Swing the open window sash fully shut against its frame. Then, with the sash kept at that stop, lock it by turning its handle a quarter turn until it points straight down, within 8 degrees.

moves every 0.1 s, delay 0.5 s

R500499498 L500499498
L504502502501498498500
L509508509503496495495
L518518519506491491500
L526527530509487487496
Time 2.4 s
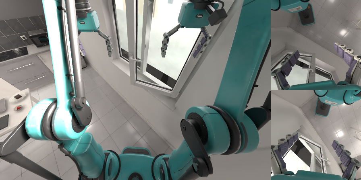C550 R544548338500600500400500505116e545553268 L454556354500600500400500506116e456553274

L534535539513482483500
L540541546515479479496
L543545550517476476500
L545546552518475474496
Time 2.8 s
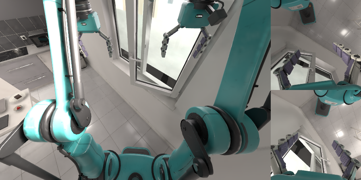C550 R544548338500600500400500505116e545553268 L457558356504600502400504502111e456552272

L545546553520473473500
L545546554520472472496
L544546553521471471500
L542544551521471471495
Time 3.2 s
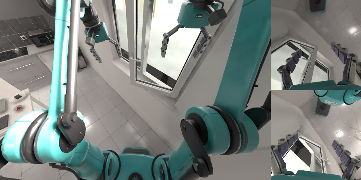C550 R544548338500600500400500505116e545553268 L470573373524594522406529480100e456550262

L541542549521471471500
L538540547521471470496
L535536542520472472500
L530532536519474474496
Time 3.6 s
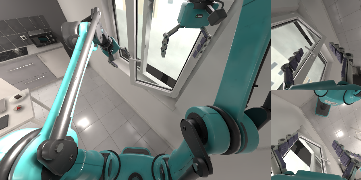C550 R544548338500600500400500505116e545553268 L483587388538580547425556465094e456550252

L525524528516478478500
L519517520513483482500
L513510512509489488500
hold
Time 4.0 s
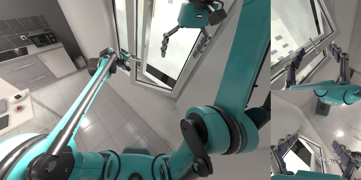C550 R544548338500600500400500505116e545553268 L495600405539553575459583462084e456550252

hold
hold
hold
hold
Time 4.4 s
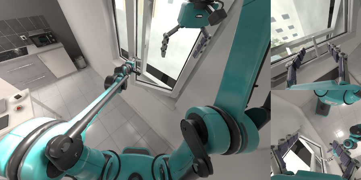C550 R544548338500600500400500505116e545553267 L501608413531533589485594470080e458550259

hold
hold
L500498499
L500497498
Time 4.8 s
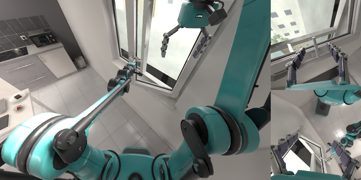C550 R544548338500600500400500505116e545553267 L502608413530531590488595471080e459550261

hold
L499497497
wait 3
L500498499
L501499500500500500485
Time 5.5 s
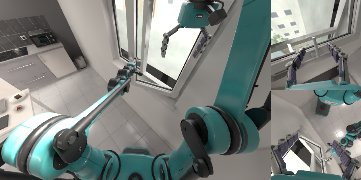C550 R544548338500600500400500505116e545553267 L502608413530531590488595471080e459550260

L504501508
L507503518500500500475
L510506529
L513508536500500500491
L513509536
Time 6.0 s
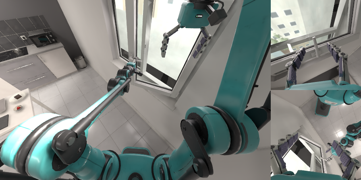C550 R544548338500600500400500505116e545553268 L502608414530531590488595471077e459550260

L512509532500500500491
L509507524
L506504516
L503502509
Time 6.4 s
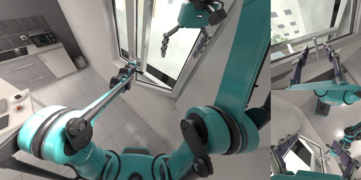C550 R544548338500600500400500505116e545553268 L506610423530531590488595471046e461552269

hold
hold
L500498499500500500464
L500498499
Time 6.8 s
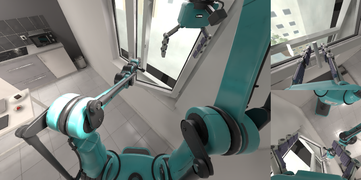C550 R544548337500600500400500505116e545552267 L508613430530531590488595471037e464555278

hold
hold
hold
hold
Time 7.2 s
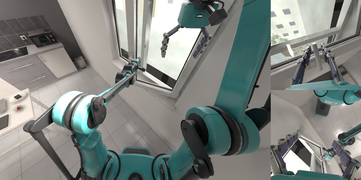C550 R544548337500600500400500505116e545553267 L509613432530531590488595471036e464555279

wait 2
L503498508500503500500
L507498519500506500500
L513499535500510500500
L519499546501513500500
L524499553501514500500
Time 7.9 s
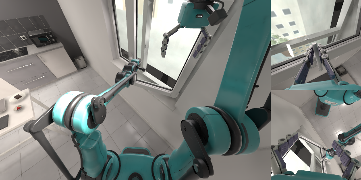C550 R544548337500600500400500505116e545553267 L509613432530531590488595471016e464555279

L527499553501514500500
L529499551500514500500
L530499548500514500500
R500498497 L529499543500512500500
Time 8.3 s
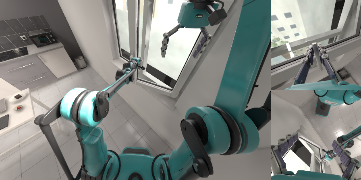C550 R544548338500600500400500505116e545553268 L513613441539531587485595472016e466559289

L527499537500511500500
L522499528500508500500
L517499520501506500500
L511499513501504500500
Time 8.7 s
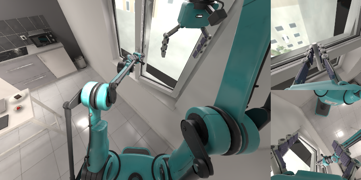C550 R544548337500600500400500505116e545552267 L521613458554531578481595476016e467571305

L508499509
L506499507500502501500
L506499506
L505499506500501500500
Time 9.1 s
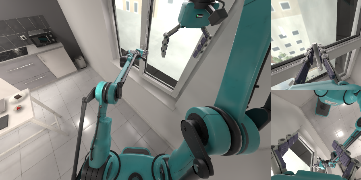C551 R544548337500600500400500505116e545552267 L529613469563531571478595478016e469584318

L505499505500501500500
hold
hold
hold
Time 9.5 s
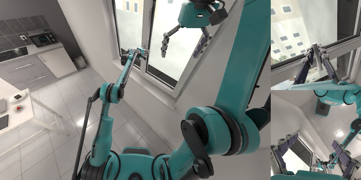C550 R544548337500600500400500505116e545553267 L533613472566531569477595479016e470591322

hold
hold
L502502502502500502500
L502509503505500505500
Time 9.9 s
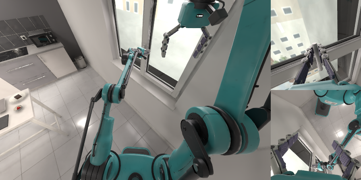C550 R544548337500600500400500505116e545553268 L534613473567531568477595479016e471594325

L502517505509500510500
L501526507514500515500
L500532509516500519500
L499532512516499520500
L498531514516499520500
L497530516515499519500
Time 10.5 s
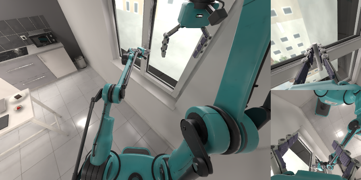C550 R544548338500600500400500505116e545553268 L534613474566530569477595481016e471594325

L496528517515499519500
L494527519515498519500
L493526521515498519500
L492525522516498519500
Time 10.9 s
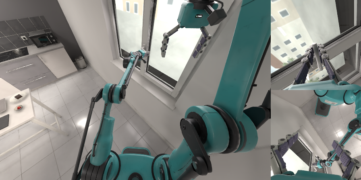C550 R544548338500600500400500505116e545553271 L533620476561528574460592499016e472593326

L490524524516498519500
L489523525516497519500
L487521526516497519500
L486519527516497519500
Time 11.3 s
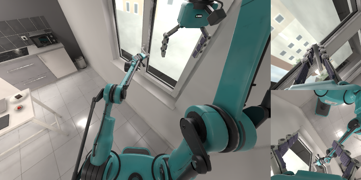C550 R544548339500600500400500505116e545553271 L531626479555524580444581514016e473594327

L485517528516497519500
L484515529517497519500
L483513530517497518500
L481511530517496518500
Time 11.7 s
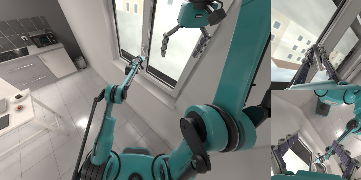C550 R544548339500600500400500505116e545553272 L528631482550518585428563529016e474597329

L480509530517496518500
L480507531517496518500
L480504530516496517500
R498500504 L481502528515496515500
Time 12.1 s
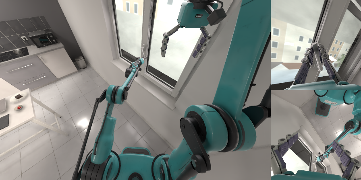C550 R544548339500600500400500505116e545553272 L525635486546511588418544537016e473602331

L482501525512496512500
L484500522509497510500
L486499519506497507500
hold
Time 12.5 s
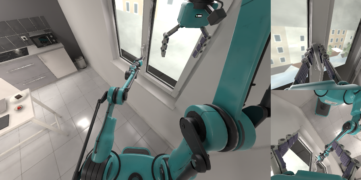C550 R544548338500600500400500505116e544553271 L520637490543502590412520542016e472610334

hold
hold
hold
hold
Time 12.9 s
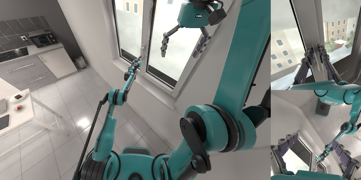C550 R544548338500600500400500505116e544553270 L517637494542494590410502543017e471616335

hold
L493499499500498499533
L496499493500498500539
L496499489
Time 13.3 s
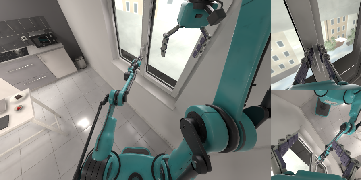C550 R544548338500600500400500505116e544553270 L517637495542494591409499542016e470618335

L498499484500500500540
R501498496 L495498475500500500523
R503498495 L492498466
L486499457
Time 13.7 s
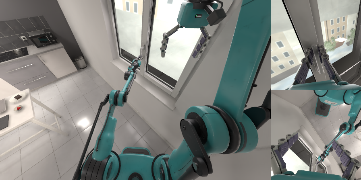C550 R544548338500600500400500505116e543553268 L516637494541494591409500541015e470617334

L480501452
L475502449
L475502449
L479501454
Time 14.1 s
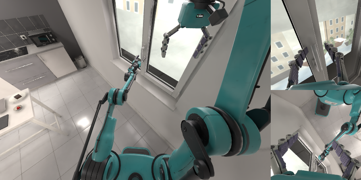C551 R544548337500600500400500505116e545552266 L516638488540494591408500540070e472607330

L484500462
L489499475
L494499486
hold
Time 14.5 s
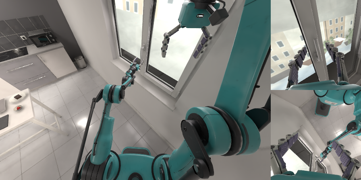C550 R544548337500600500400500505116e545553267 L509639472540494592408500540071e469593324

hold
hold
hold
hold
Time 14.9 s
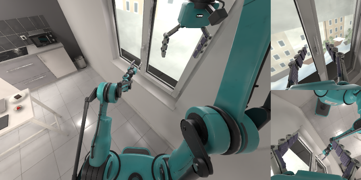C550 R544548337500600500400500505116e545553268 L505639463540494591408500540070e467587320

hold
hold
hold
hold
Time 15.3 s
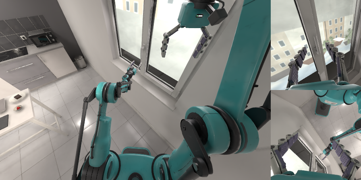C550 R544548337500600500400500505116e545553267 L505639463540494591408500540071e467586320

hold
hold
hold
hold
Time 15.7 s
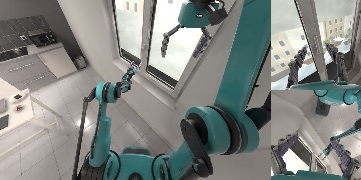C550 R544548337500600500400500505116e545553267 L505639463540494591408500540070e467586320

hold
hold
hold
hold
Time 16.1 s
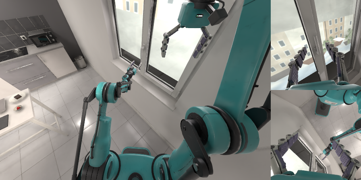C550 R544548337500600500400500505116e545553267 L505639463540494591408500540071e467586320

hold
hold
hold
hold
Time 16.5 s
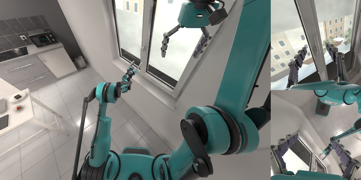C550 R544548337500600500400500505116e545553267 L505639463540494591408500540071e467586320

done
